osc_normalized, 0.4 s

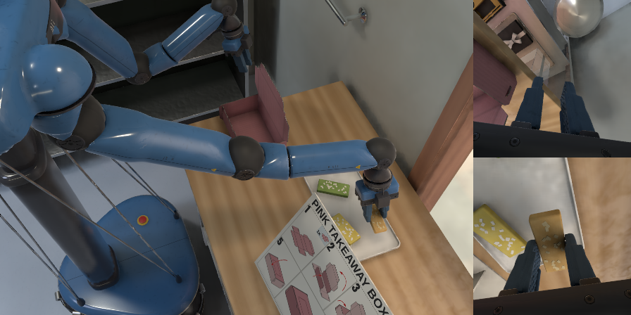R 702 -433 72, 5 -24 -97, 98 -16 9, 33. L 576 181 106, 20 -20 -96, 72 69 0, 25. Base. Camera 187 -842 1178, 18 53 -83, 93 -36 -3

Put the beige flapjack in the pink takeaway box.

[-0.001, 0.002, 0.031, 0.000, 0.000, 0.000, 0.34, -0.003, 0.000, 0.032, 0.000, 0.000, 0.000, 0.48, 0.000, 0.000, 0.000]
